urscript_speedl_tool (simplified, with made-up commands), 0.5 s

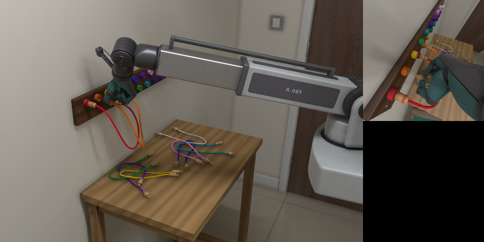R -234 476 1170, -54 84 -7, 42 34 84, 0, tips 18 36 106, 19 58 103, 7 32 69, -8 28 62, -17 31 55. Base. Camera 784, 0 42 91, 100 -1 0

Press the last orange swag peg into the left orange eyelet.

speedl(in_tool([0.021, -0.001, -0.001, 0.08, -0.12, -0.17]), a=5)
rq_move(254)
set_thumb([-0.001, -0.009, 0.008])
set_index([-0.001, 0.006, 0.008])
set_middle([0.000, 0.000, 0.000])
set_ring([0.000, 0.000, 0.000])
set_little([0.000, 0.000, 0.000])
set_base([0.000, 0.000, 0.000])
